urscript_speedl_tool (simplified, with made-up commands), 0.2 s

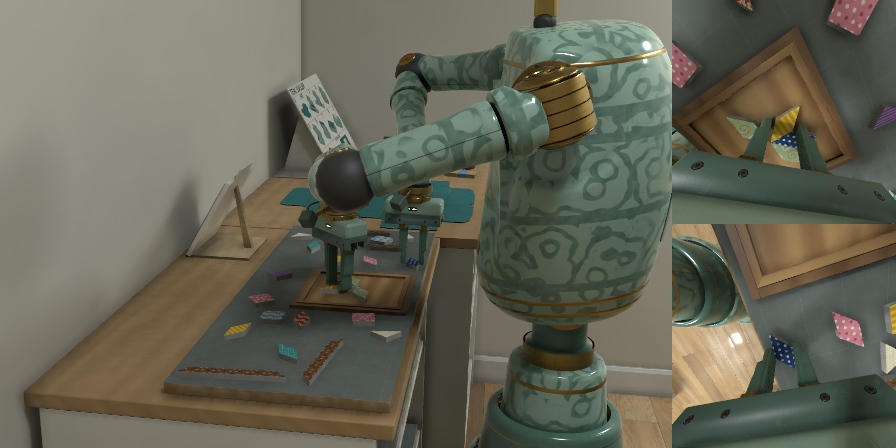R 159 555 1749, 0 100 0, -97 0 23, 25. L 9 547 1585, 0 100 0, -58 0 82, 35. Base. Camera 594, 0 27 96, 100 -1 0

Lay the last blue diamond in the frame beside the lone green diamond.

right: speedl(in_tool([0.000, 0.000, 0.000, 0.00, 0.00, 0.00]), a=5)
right: rq_move(206)
left: speedl(in_tool([0.000, 0.000, 0.000, 0.00, 0.00, 0.00]), a=5)
left: rq_move(162)
set_base([0.000, 0.000, 0.00])
